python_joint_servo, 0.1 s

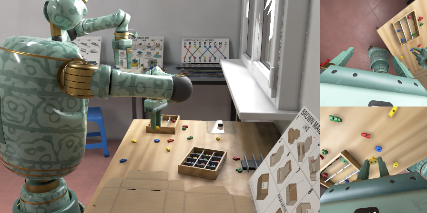R joints 93 27 -91 104 -132 106 110, 471 -85 63, -2 -1 -100, -92 -40 2, 25. L joints 125 46 -93 103 152 -124 102, 487 219 283, 0 0 -100, 0 -100 0, 110. Torso joints 242. Base. Camera -311 -1260 574, 54 79 -29, 82 -57 -1
right.servo_j([1.620, 0.470, -1.591, 1.811, -2.300, 1.847, 1.926])
right.gripper.move(0.025)
left.servo_j([2.185, 0.797, -1.616, 1.793, 2.659, -2.170, 1.778])
left.gripper.move(0.110)
torso.move(0.242)
base.move(0.000, 0.000, 0.000)

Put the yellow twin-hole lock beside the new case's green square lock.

right.servo_j([1.652, 0.332, -1.614, 1.534, -2.249, 1.790, 1.651])
right.gripper.move(0.021)
left.servo_j([2.184, 0.797, -1.615, 1.793, 2.659, -2.170, 1.777])
